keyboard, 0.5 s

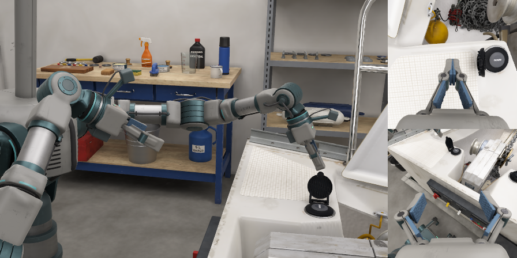R -86 298 930, 77 52 37, 42 3 -91, 96. L 365 469 1229, 45 88 -15, -32 0 -95, 0. Base. Camera 1209, 0 29 96, 100 -1 0

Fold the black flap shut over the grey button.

L> a11 f13 s45 i1
